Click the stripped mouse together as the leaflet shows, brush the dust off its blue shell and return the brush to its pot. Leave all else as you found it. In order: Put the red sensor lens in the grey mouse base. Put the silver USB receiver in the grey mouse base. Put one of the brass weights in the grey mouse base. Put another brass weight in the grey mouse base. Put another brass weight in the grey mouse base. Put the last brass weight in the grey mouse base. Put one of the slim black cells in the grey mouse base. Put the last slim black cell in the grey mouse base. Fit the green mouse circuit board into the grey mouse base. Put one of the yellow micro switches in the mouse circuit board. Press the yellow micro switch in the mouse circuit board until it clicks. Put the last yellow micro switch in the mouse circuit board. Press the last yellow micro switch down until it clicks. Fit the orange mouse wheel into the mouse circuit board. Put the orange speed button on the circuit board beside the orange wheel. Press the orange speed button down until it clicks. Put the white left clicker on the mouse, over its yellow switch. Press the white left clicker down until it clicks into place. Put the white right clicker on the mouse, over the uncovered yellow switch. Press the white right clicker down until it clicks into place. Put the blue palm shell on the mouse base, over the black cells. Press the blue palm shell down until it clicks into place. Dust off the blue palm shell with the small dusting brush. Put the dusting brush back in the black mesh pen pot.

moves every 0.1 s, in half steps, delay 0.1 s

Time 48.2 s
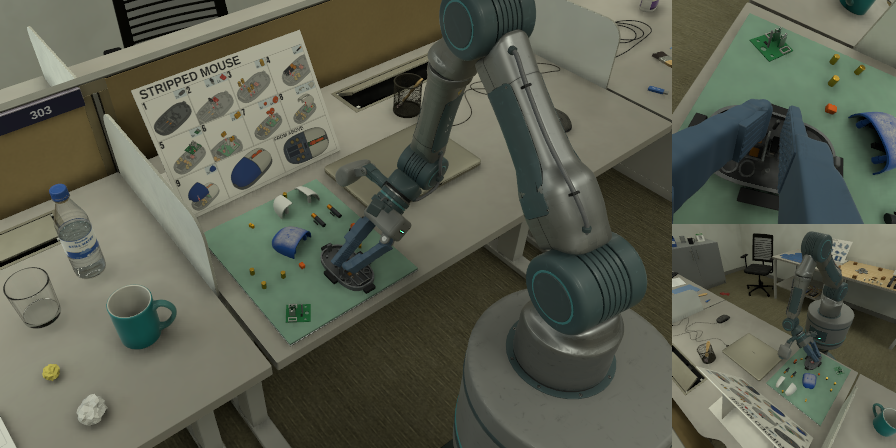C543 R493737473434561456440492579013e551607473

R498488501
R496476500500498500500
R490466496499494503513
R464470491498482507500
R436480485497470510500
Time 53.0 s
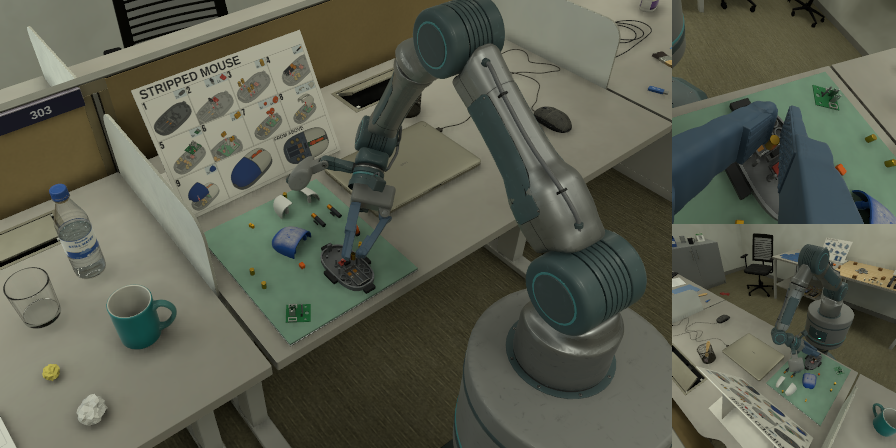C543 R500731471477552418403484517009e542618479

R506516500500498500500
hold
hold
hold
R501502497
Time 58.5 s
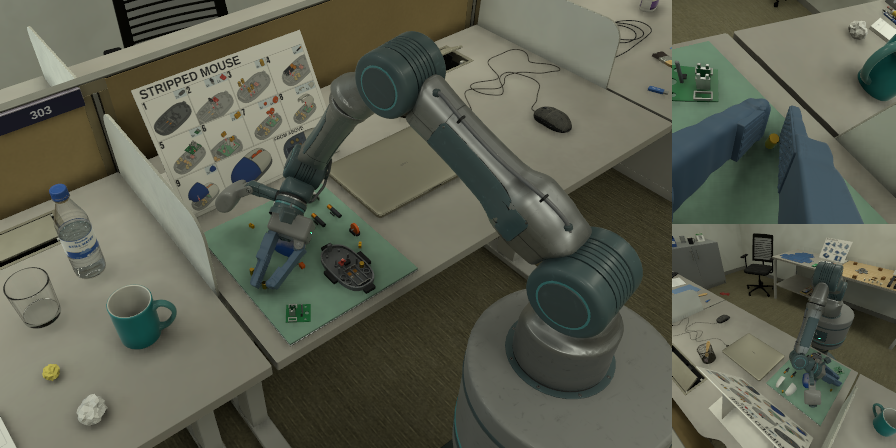C543 R454738461463552423408488536009e521628470

hold
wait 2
R502492499
R504488500
R522484502503498501500
R543484505503494501500
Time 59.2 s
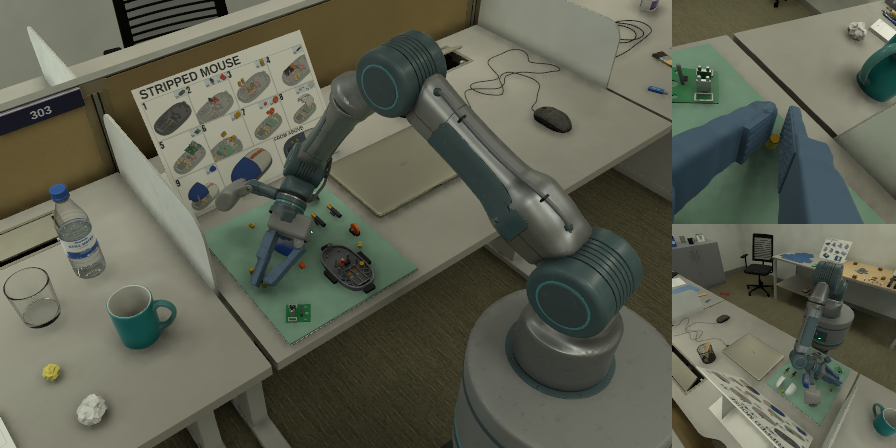C543 R455737461463552423408488536009e521628470

R568480508501490502500
R588480510501486502500
R606478512501482502500
R614482511500480500500
R610492510498480501500
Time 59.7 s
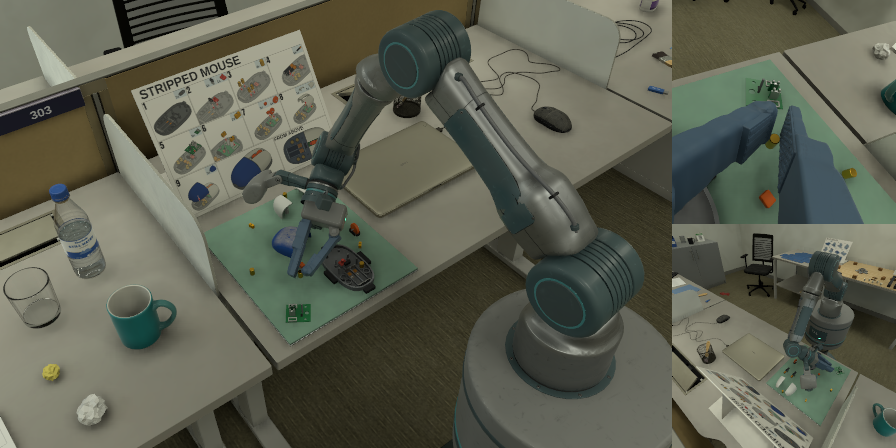C543 R476732463471553420404485526009e529621472

R596500509496482501500
R569512507498488501500
R542518503498492501500
R520514501
R506504500
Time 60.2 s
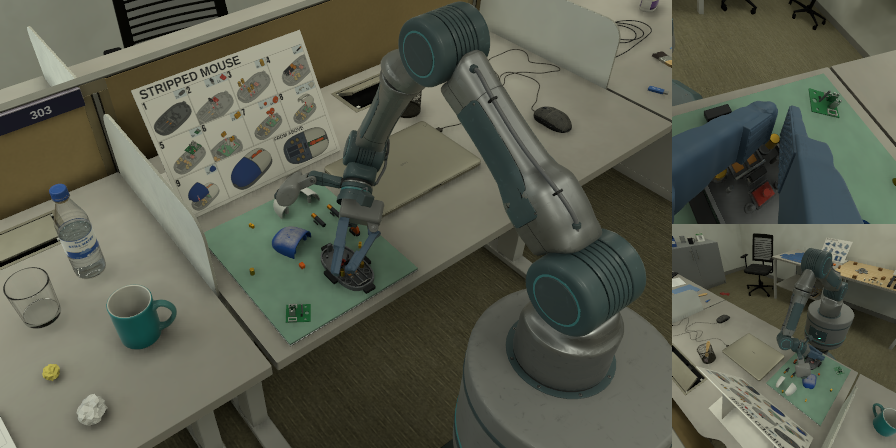C543 R494735465478551417403484516009e537620477

hold
hold
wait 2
R499498498
hold
hold
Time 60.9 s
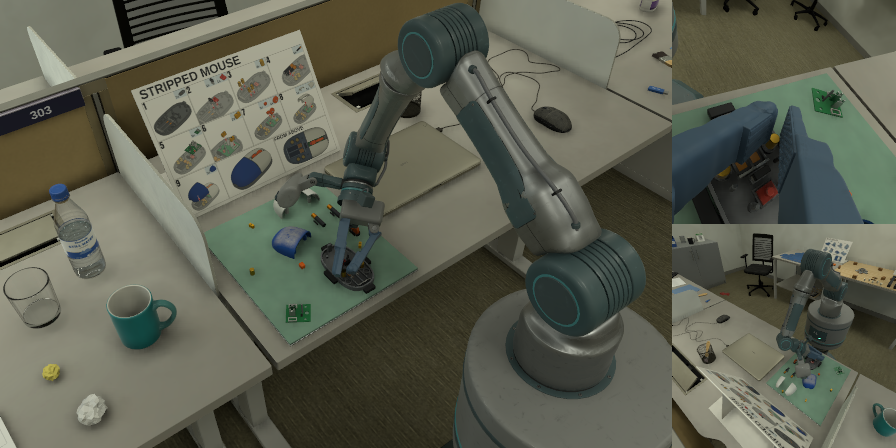C543 R494735465479551417402484515009e537620477

hold
R502500499
R499502498501500497500
R499504498
R499506498
R502504499
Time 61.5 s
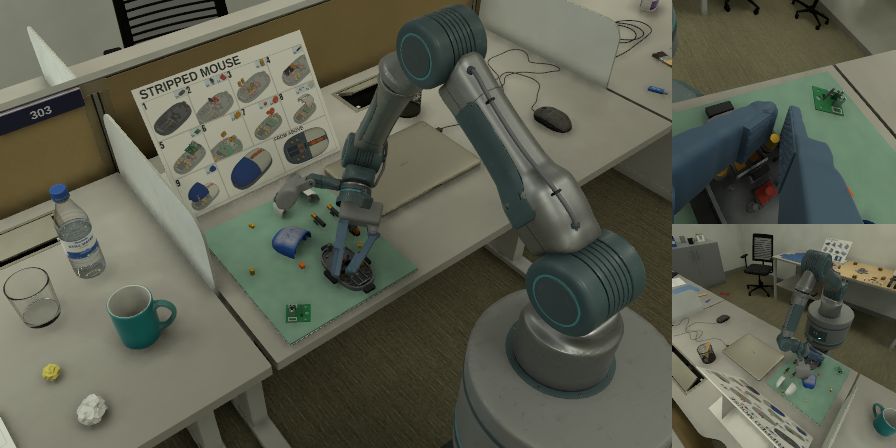C543 R494736465480552417402486515009e536621478

hold
hold
R499496498
R499492498
R501492497499500498500
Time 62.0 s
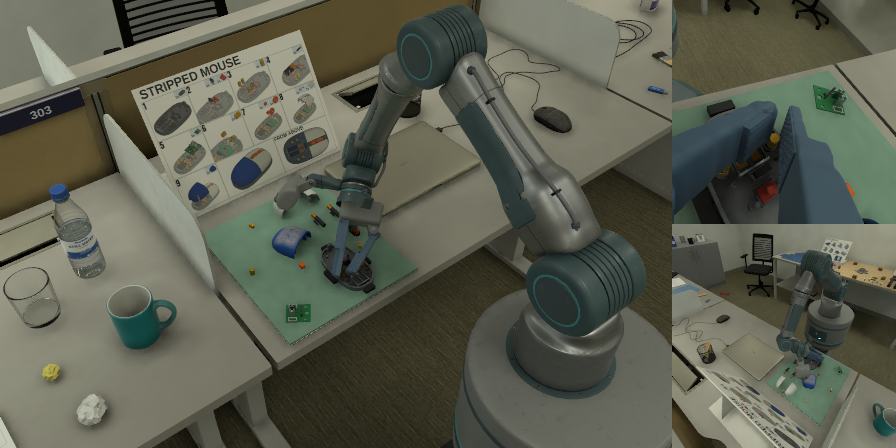C543 R494736465480552417402486515009e536621477

R501496497
R502502499
R502506499
R502504499
hold
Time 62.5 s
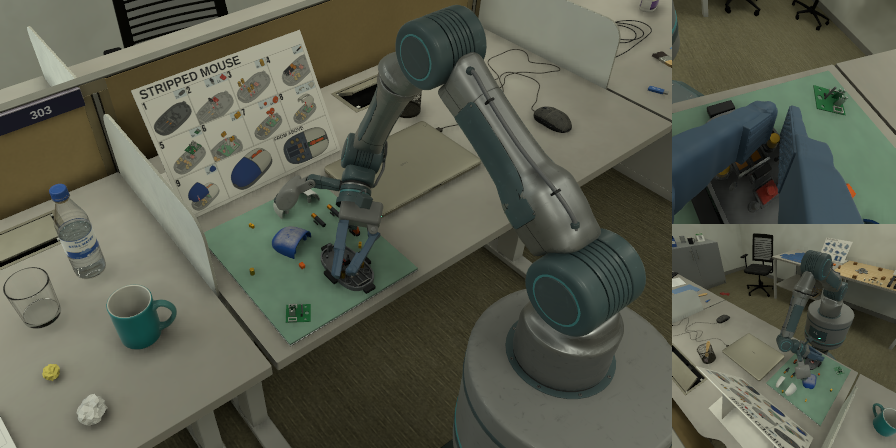C543 R494736465480551417402487515009e536621478

hold
R499496498
R499492498
R499492498498500501500
R501496497
R502504499
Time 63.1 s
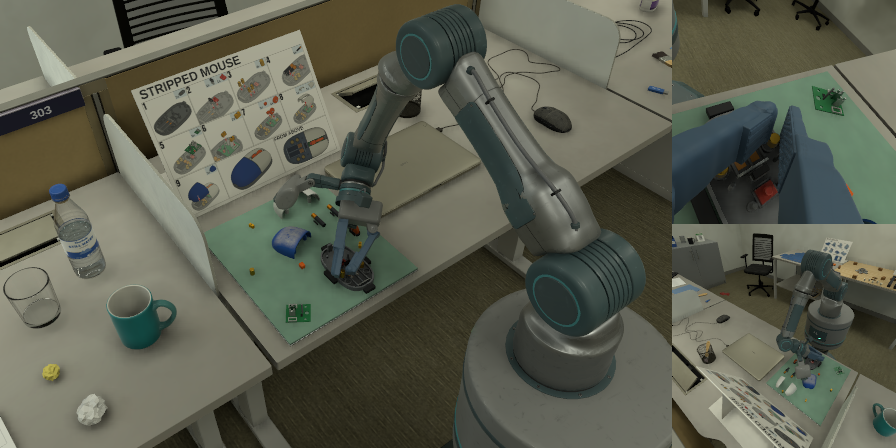C543 R494735465480551416402487515009e536621478

R502506499
hold
hold
R499498498
R499494498
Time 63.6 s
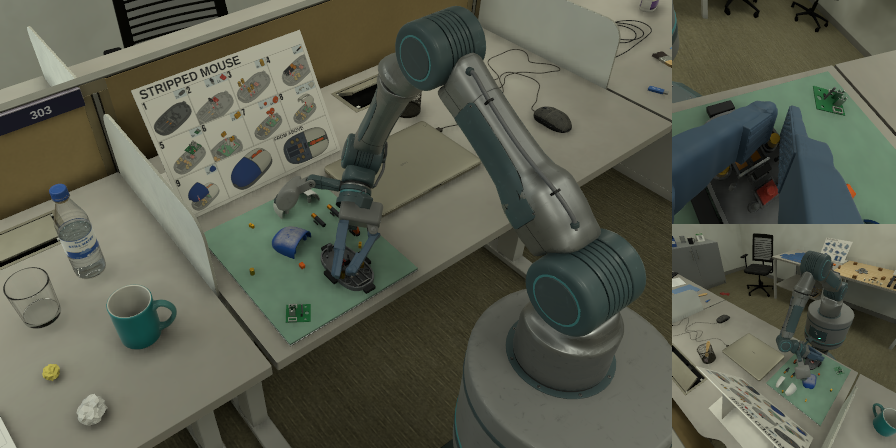C543 R494736465480551416402486515009e536622478

R502494499
hold
R502502499
R502504499
R502504499
